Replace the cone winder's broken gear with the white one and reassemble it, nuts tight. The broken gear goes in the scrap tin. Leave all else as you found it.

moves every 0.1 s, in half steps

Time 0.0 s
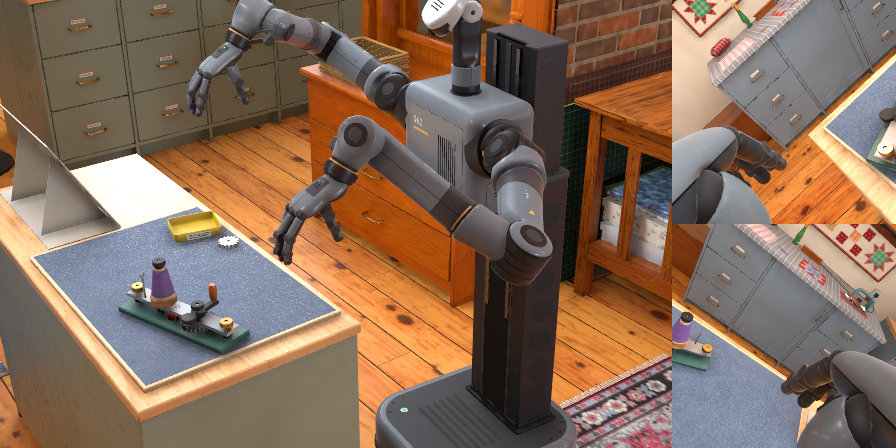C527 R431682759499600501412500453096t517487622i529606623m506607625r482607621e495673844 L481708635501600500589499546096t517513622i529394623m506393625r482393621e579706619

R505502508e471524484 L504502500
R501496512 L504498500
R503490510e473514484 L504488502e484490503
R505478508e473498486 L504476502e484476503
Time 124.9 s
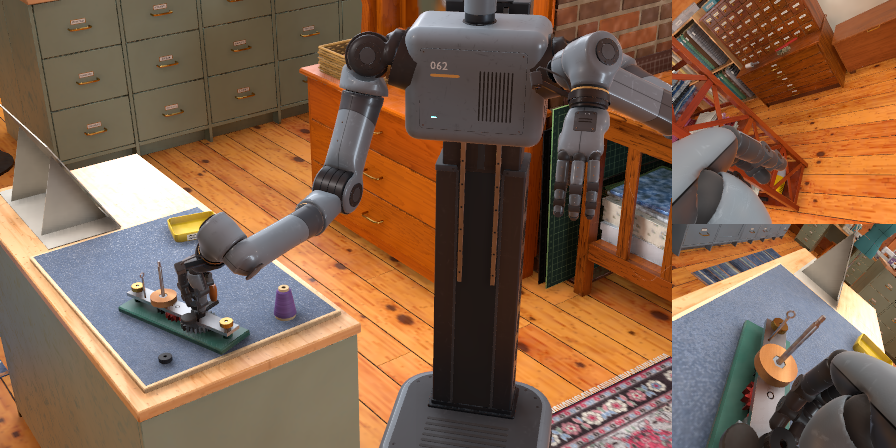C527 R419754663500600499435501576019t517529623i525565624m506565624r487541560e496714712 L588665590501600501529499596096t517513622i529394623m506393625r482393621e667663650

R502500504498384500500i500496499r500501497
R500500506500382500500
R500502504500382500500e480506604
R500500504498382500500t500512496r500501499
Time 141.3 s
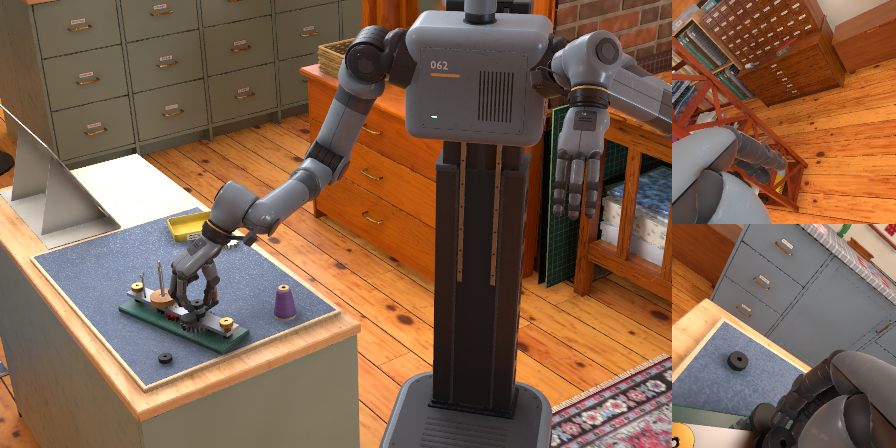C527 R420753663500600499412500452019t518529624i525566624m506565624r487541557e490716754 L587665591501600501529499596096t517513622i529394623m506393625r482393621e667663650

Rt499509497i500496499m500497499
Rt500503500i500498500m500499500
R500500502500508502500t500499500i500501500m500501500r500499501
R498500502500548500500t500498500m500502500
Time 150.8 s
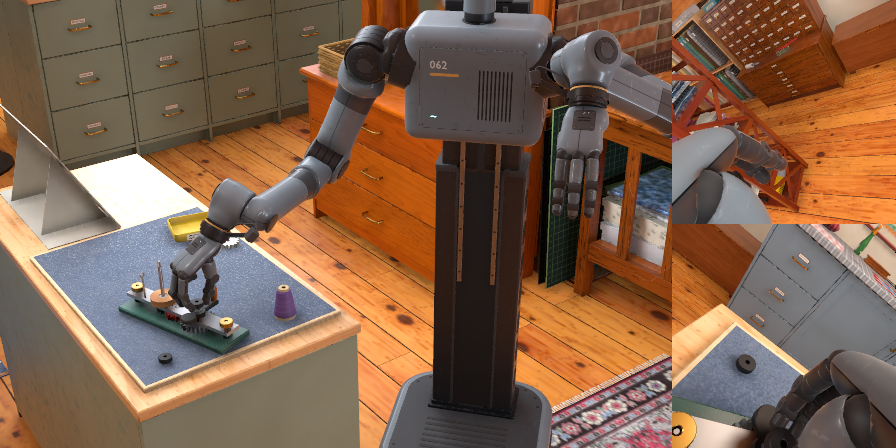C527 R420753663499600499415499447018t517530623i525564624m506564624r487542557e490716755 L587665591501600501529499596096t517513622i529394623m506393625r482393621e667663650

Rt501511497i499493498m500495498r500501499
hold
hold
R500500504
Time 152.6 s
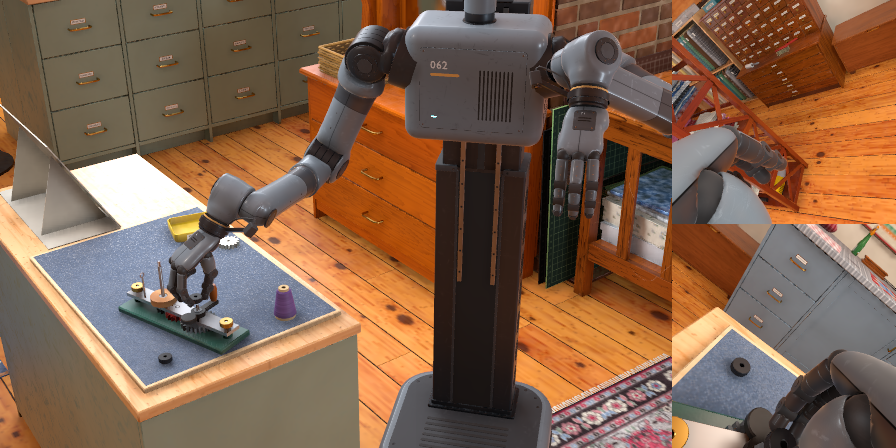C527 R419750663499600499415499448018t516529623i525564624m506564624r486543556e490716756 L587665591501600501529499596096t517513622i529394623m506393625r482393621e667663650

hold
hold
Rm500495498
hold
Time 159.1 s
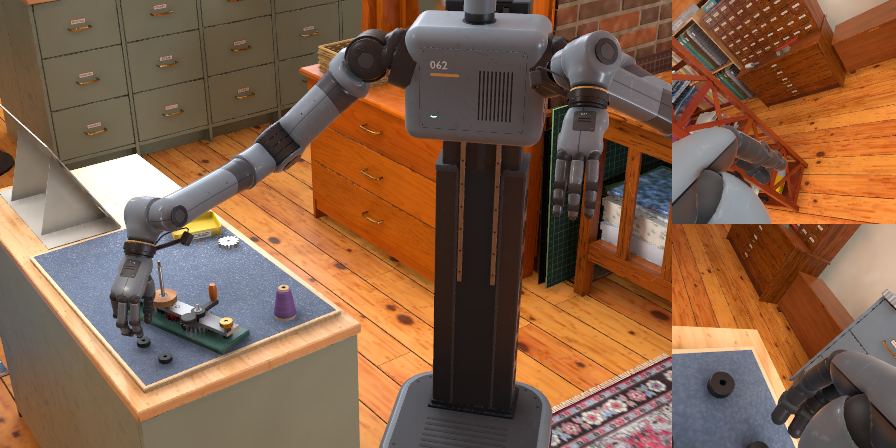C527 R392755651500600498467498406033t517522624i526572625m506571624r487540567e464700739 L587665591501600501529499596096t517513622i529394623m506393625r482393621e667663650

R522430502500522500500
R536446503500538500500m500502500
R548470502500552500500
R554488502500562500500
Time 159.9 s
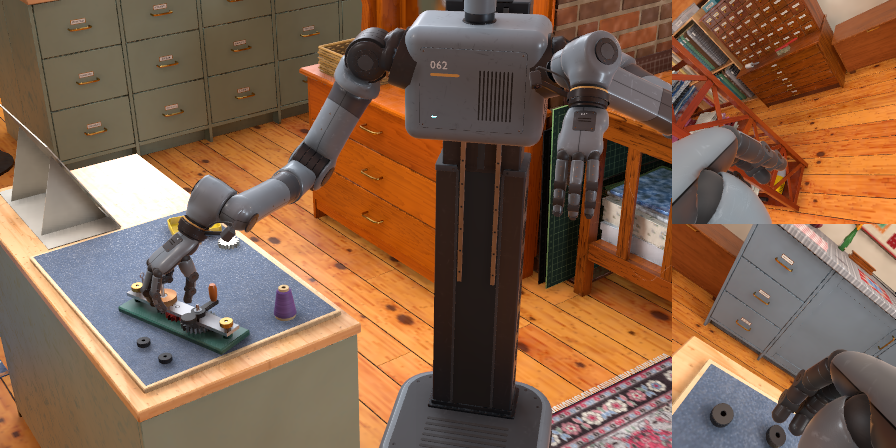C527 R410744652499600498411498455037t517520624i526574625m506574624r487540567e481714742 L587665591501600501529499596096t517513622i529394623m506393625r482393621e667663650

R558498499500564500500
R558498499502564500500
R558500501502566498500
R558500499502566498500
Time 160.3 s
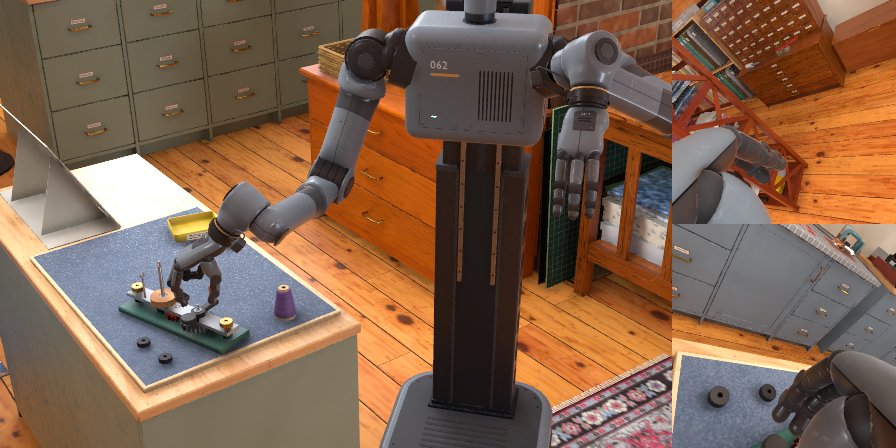C527 R424744652499600497400500510037t517520624i526574625m506574624r487540567e492718732 L587665591501600501529499596096t517513622i529394623m506393625r482393621e667663650

R556502500502564500500
R554508500502560500500
R546524500502552500500
R534534499502538498500
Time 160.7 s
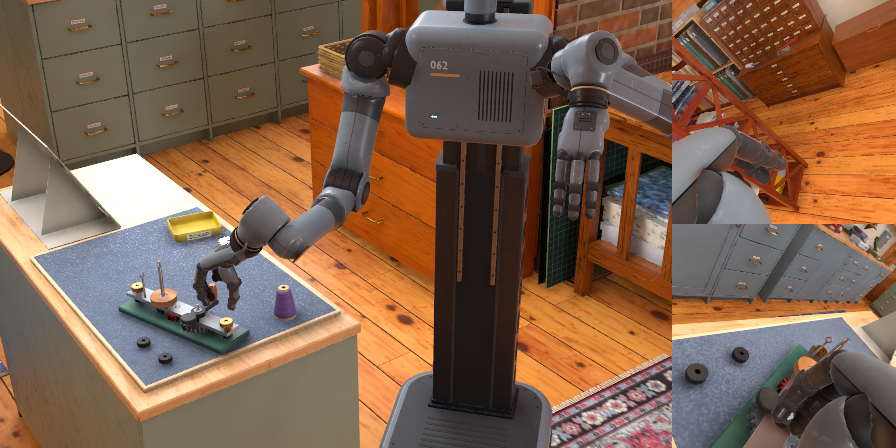C527 R433746652498600498412500547037t517520624i526574625m506574624r487540567e500718721 L587665591501600501529499596096t517513622i529394623m506393625r482393621e667663650

R518536501502518498500
R508528501
R504516504500500500500
hold
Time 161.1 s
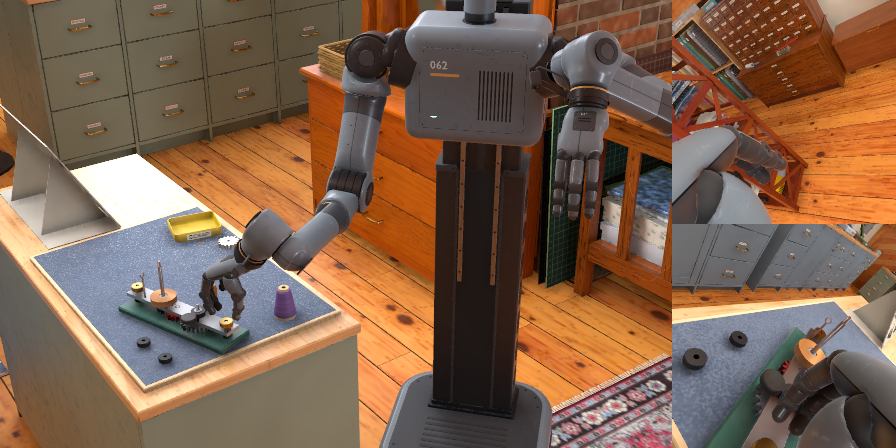C527 R435752652499600499416500555037t517520624i526574625m506574624r487540567e502718719 L587665591501600501529499596096t517513622i529394623m506393625r482393621e667663650

hold
hold
R500512502500500498500t500502500i500499500
R500524502t500509498i500496499m500497499r500500499
R502528502t500502500i500498500m500498500r500501500
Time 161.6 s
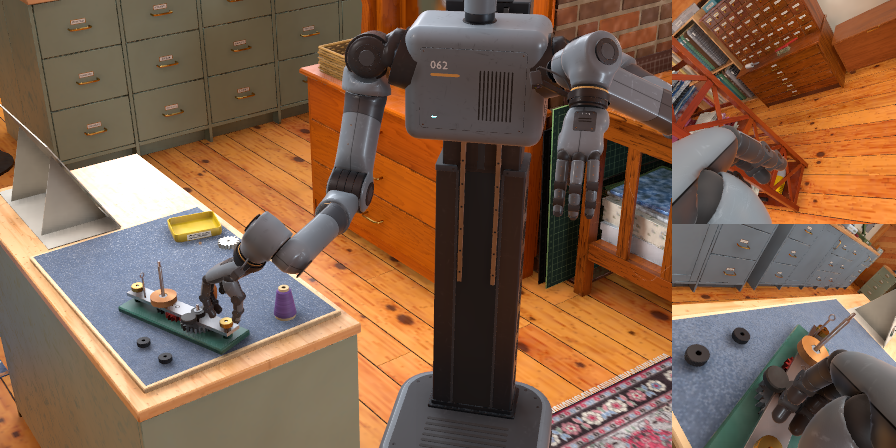C527 R435754652500600499416501555034t517522624i526573625m506573624r487540567e503718719 L587665591501600501529499596096t517513622i529394623m506393625r482393621e667663650

R502522502t500507499i500497500m500497500r500500499
R502514502t500497501i500501501m500500501r500500501
hold
R502500504i500501500
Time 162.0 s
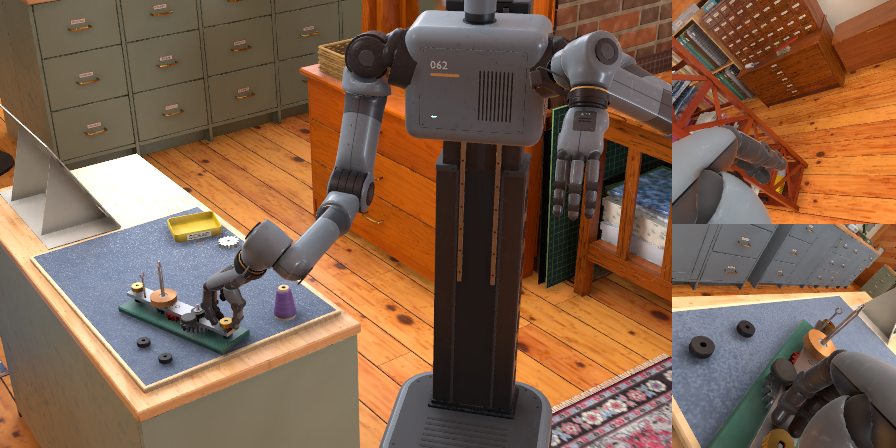C527 R435758651500600499416501555030t517525623i526571625m506571624r487540566e503718719 L587665591501600501529499596096t517513622i529394623m506393625r482393621e667663650

R502500504500500500500t500502500i500496500m500497500
Rt500505500i499494500m500495500
Rt500506500m500495500
Rt500505500i499494500m500495500
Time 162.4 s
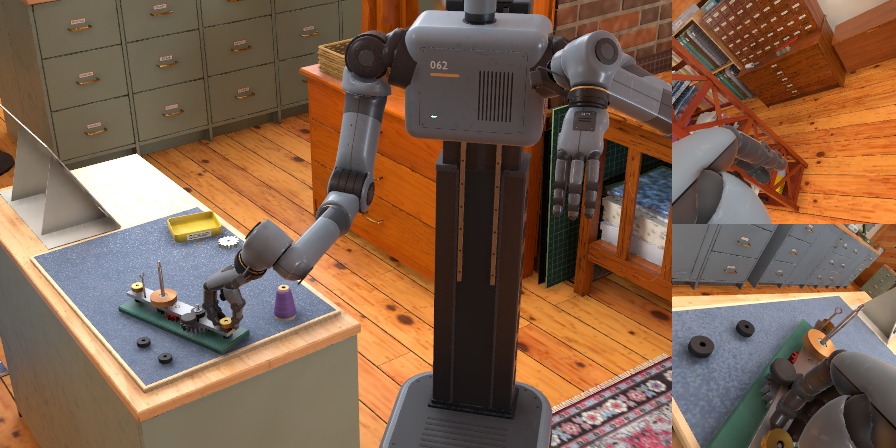C527 R435758652500600499416501555024t517527624i525567625m506567625r487540567e503718719 L587665591501600501529499596096t517513622i529394623m506393625r482393621e667663650

Rt500499500i499493500m500495500
Ri500498500m500495500
Rt500502500i500496499m500499500
Rt502521494i499489496m500493497r500500498
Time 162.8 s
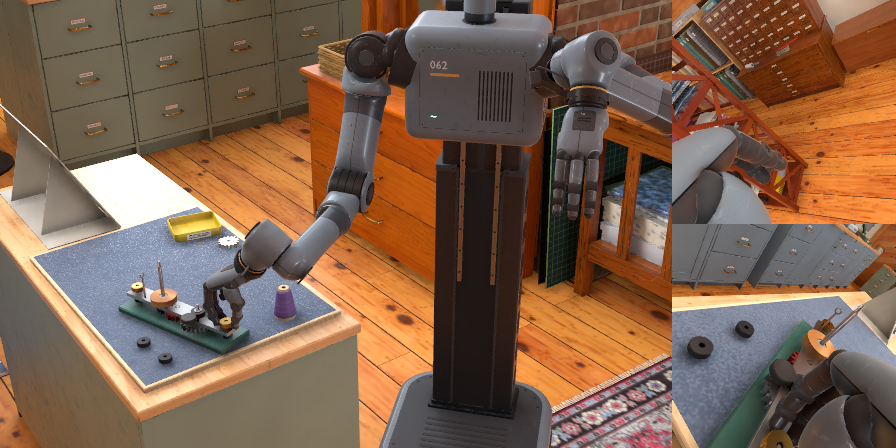C527 R435757652500600499416501555022t517526624i525564625m506564625r487540567e503718719 L587665591501600501529499596096t517513622i529394623m506393625r482393621e667663650

Rt504536486i498481493m500486493r500500497
R502500502
Rt505533486i498480493m500486493r500500497
Rr500500497
Rr500500497
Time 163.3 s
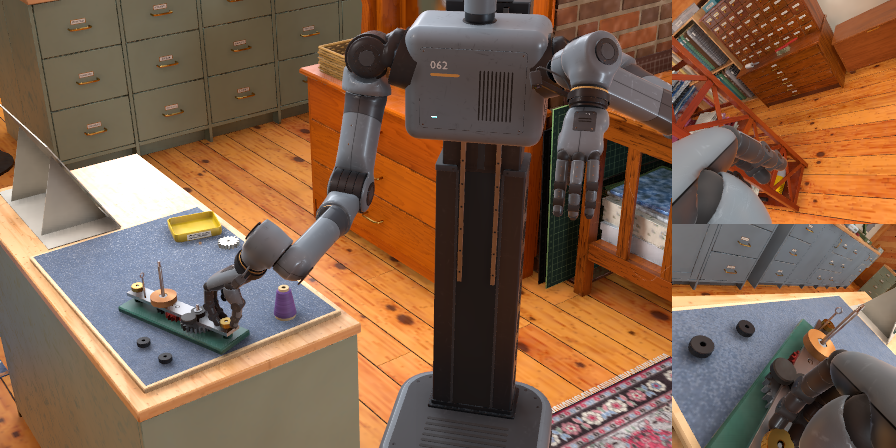C527 R435758652500600499416501555017t516529623i525564625m506563624r487540563e503718719 L587665591501600501529499596096t517513622i529394623m506393625r482393621e667663650

Rm500486494r500500497
hold
R500500502500498500500r500500497
R500500502500490500500e483494491
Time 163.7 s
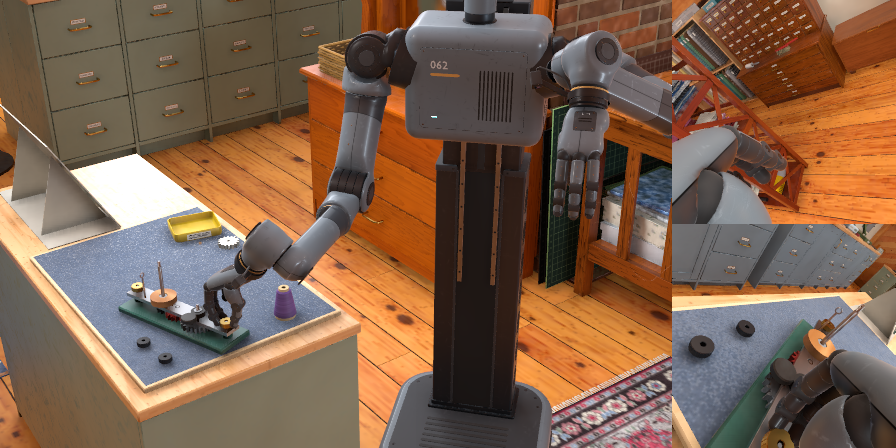C527 R435758652500600499416500554017t516529623i525564625m506563624r487540560e503718720 L587665591501600501529499596096t517513622i529394623m506393625r482393621e667663650

R500500502500482500500t506535485i498479492m500485493r500501498e480496502
R500500502500474500500t506534485e475498512
R502500504500468500500t506537483i498478491m500484492r500501499e470498520
R500500504500464500500t506540480i498476490m500482491r500501499
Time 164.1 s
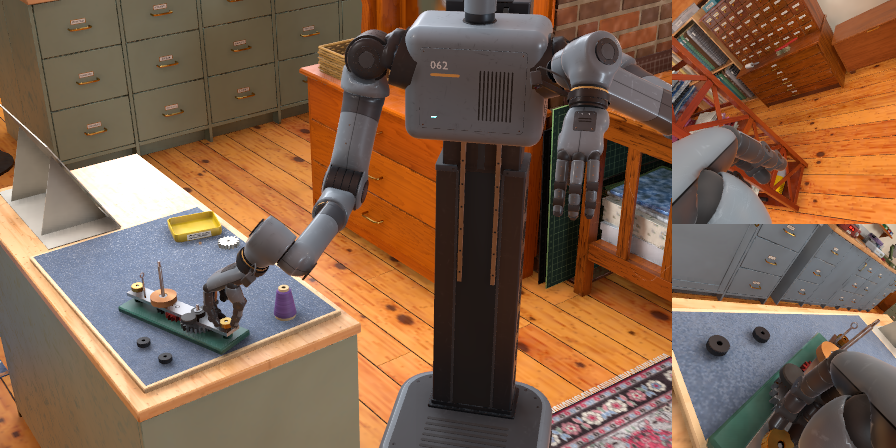C527 R435757652500600499407500538017t517530623i525564625m506563624r487541558e499719727 L587665591501600501529499596096t517513622i529394623m506393625r482393621e667663650

R500500502500460500500t507544477i498474489m500480490r500501499
R502500502500456500500r500501499
R500500504498450498500
R500500504498442498500t506541479i498475490m500481491
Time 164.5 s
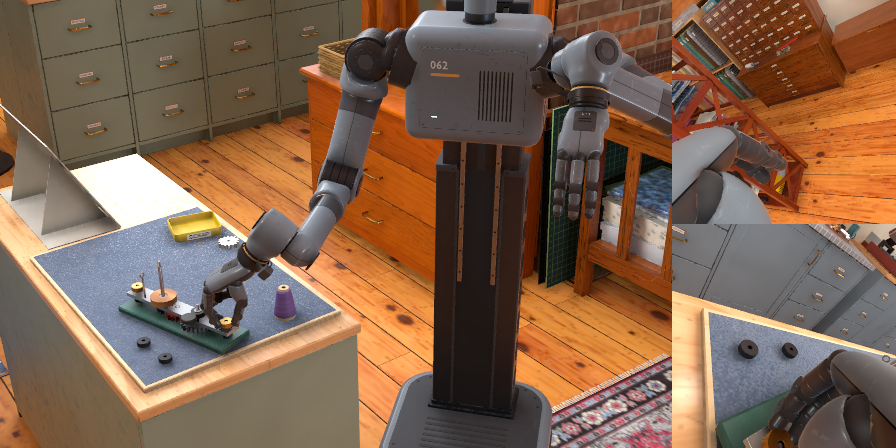C527 R435757651500600499400500505017t517530623i525563625m506562624r486542557e497720737 L587665591501600501529499596096t517513622i529394623m506393625r482393621e667663650

R500500504500438500500t505535484i498479492m500485493r500501499
R500500504500434500500t505538482i498477491m500484492
R500500504498434500500t506542478i498475489m500482490
R500500504498434500500t506544477i498474489m500480490
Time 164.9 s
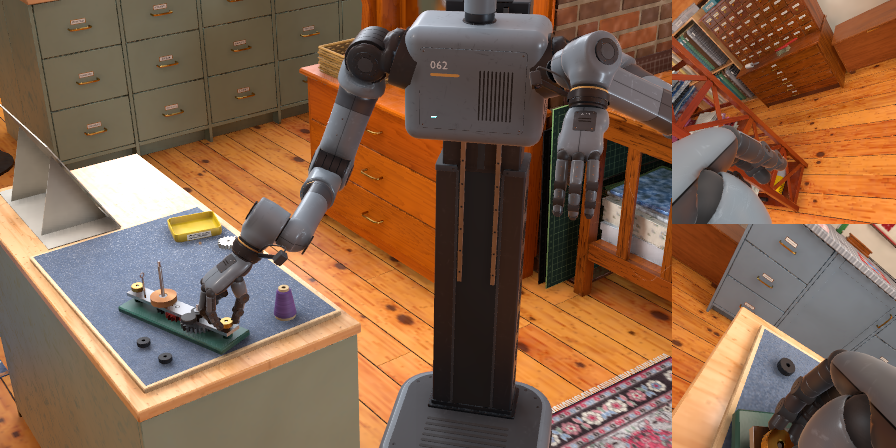C527 R435757651500600499410500457017t518530623i525564625m506562624r486543556e492717750 L587665591501600501529499596096t517513622i529394623m506393625r482393621e667663650

R500500504500434500500r500500501
R500500502500434500500m500481490
R500500502498434498500t506543477
R500500504498434498500
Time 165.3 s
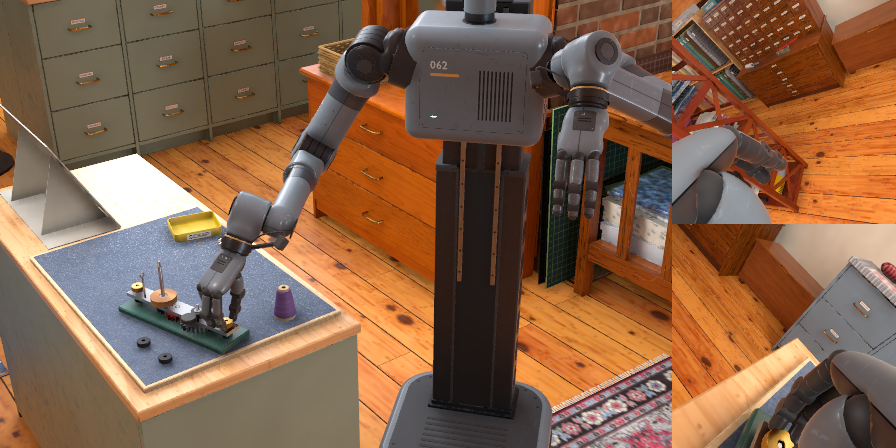C527 R435757651500600499442499419016t517530623i525563625m506562624r486543556e481711760 L587665591501600501529499596096t517513622i529394623m506393625r482393621e667663650

R500500504500434500500
R500500502500434500500
R500500502500434498500
R500500502500434498500
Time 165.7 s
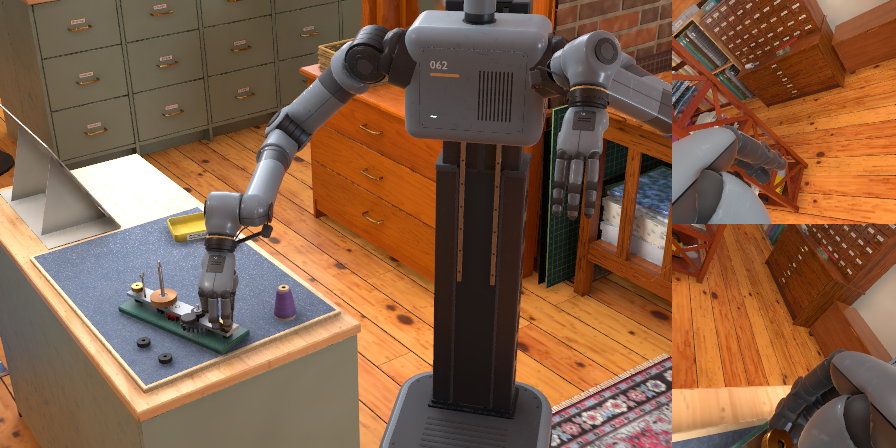C527 R435756651500600499489499401016t517530623i525564625m506562624r486543557e467699763 L587665591501600501529499596096t517513622i529394623m506393625r482393621e667663650

R500500502500434500500
R500500504500434500500
R500500502500434498500
R500500502500434498500
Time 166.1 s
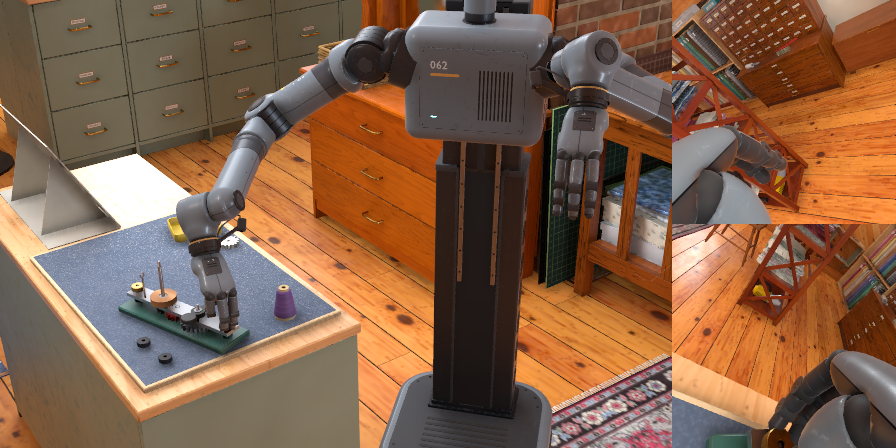C527 R435756651500600499538499407016t518530623i525564625m506562624r486543557e458690756 L587665591501600501529499596096t517513622i529394623m506393625r482393621e667663650

R500500502500434500500
R500500502500434500500
R500500502500438500500
R502498502500462500500
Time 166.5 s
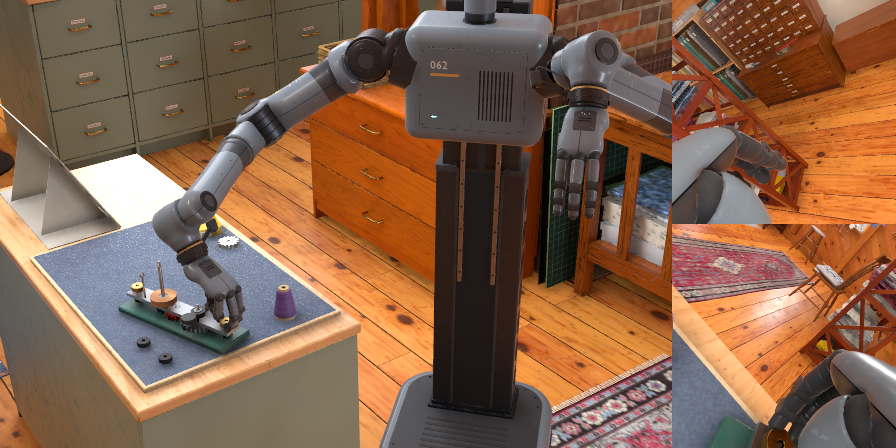C527 R435756651500600498577499436016t518530623i525564625m506562624r486543557e455689744 L587665591501600501529499596096t517513622i529394623m506393625r482393621e667663650

hold
hold
hold
Rt503534485i498480492m500485493
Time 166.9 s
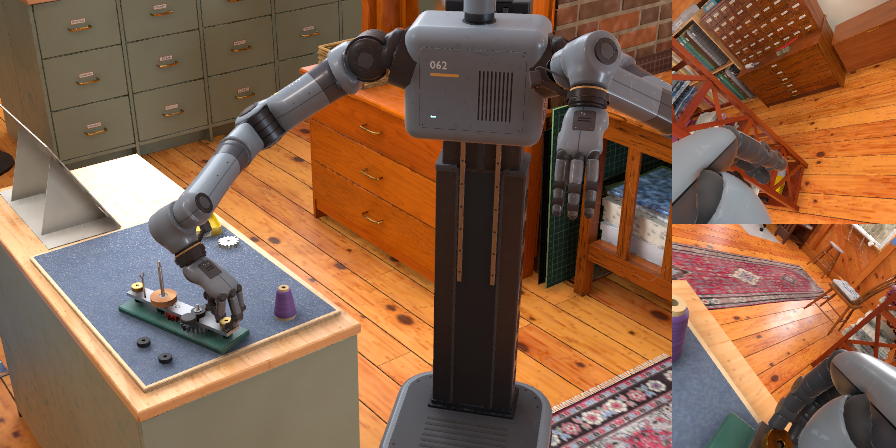C527 R435756651500600498580499440016t518530623i525564625m506562624r486543557e455689742 L587665591501600501529499596096t517513622i529394623m506393625r482393621e667663650

Rt501512497i499493498m500495498
R502500502500500500500t500499500i500501500m500501500
Rt500499500i500501500m500501500
Rt500499500i500502500m500502500
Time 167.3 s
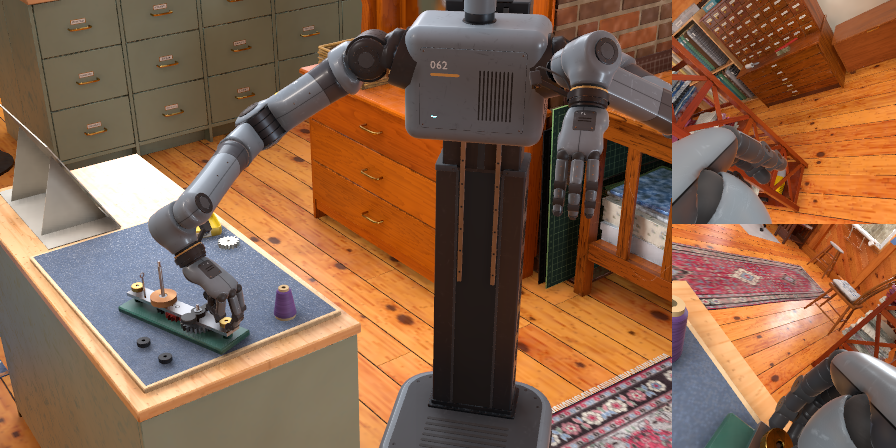C527 R435756651500600499580499441022t518527624i525567625m506565624r486543557e455689742 L587665591501600501529499596096t517513622i529394623m506393625r482393621e667663650

R500500504t500499500i500502500m500502500
Rt499495500i500505500m500506500r500499501
R502500504t499496499i500504499r500499505
Rt499498500i500502499m500503500
Ri500499499r500499505
